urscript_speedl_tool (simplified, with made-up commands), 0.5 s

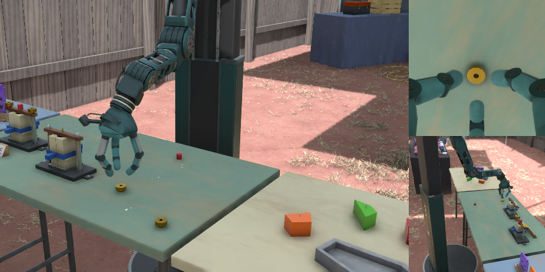R -211 492 1170, -2 100 -3, 66 3 75, 38, tips 0 -27 152, 24 14 153, -24 14 153. Base. Camera 555, 1 32 95, 100 -2 0

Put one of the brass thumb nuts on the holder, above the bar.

speedl(in_tool([-0.009, 0.001, 0.027, -0.05, 0.00, -0.04]), a=5)
rq_move(189)
set_thumb([0.000, 0.000, 0.000])
set_index([0.000, 0.000, 0.000])
set_middle([0.000, 0.000, 0.000])
set_base([0.000, 0.000, 0.000])
